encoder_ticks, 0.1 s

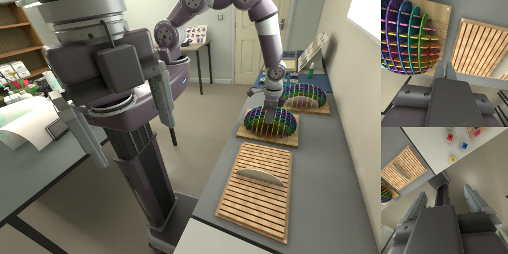R joints 36 -11 24 112 0 55 -10, 290 -352 476, 0 0 -100, -43 -90 0, 94. L joints 5 51 30 82 -3 17 -6, 463 226 145, 1 2 -100, -6 -100 -2, 10. Torso joints 950. Base. Camera 451 -490 613, -39 72 -58, 91 39 -13
2452,1923,2322,3319,2048,2679,1931,94,2103,2626,2385,2979,2017,2244,1983,10,950,0,0,2048

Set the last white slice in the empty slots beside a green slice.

2453,1923,2322,3319,2049,2679,1930,94,2017,2621,2388,2985,2052,2242,2035,10,950,0,0,2048
